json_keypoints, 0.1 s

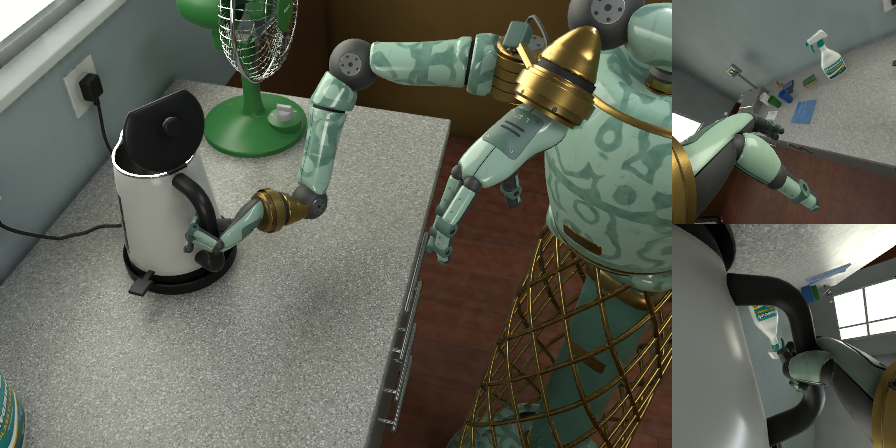R 534 -381 162, 68 -61 40, 71 68 -16, 0, tips 33 69 72, 16 30 61, 7 26 60. L 404 17 373, 0 0 -100, -100 0 0, 81, tips 13 10 103, 18 -89 104, 3 -89 105. Camera 771 279 789, -44 -57 -69, -78 62 -1
{"right": {"points": [452.6, -307.5, 113.6, 527.0, -388.1, 163.4, 541.2, -374.4, 160.3], "thumb": [33.3, 69.1, 72.1], "index": [16.4, 29.5, 61.2], "middle": [6.7, 26.0, 60.2]}, "left": {"points": [404.3, 16.5, 492.8, 353.7, 16.7, 373.0, 454.3, 16.8, 372.7], "thumb": [12.7, 10.3, 103.3], "index": [17.8, -89.0, 104.3], "middle": [3.5, -89.5, 105.3]}}

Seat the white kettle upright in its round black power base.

{"right": {"points": [451.9, -309.6, 114.5, 526.9, -388.8, 165.5, 541.1, -375.2, 161.9], "thumb": [32.2, 69.4, 71.2], "index": [16.5, 29.6, 56.3], "middle": [4.7, 30.8, 56.7]}, "left": {"points": [402.6, 17.4, 493.4, 352.0, 17.6, 373.5, 452.6, 17.7, 373.3]}}
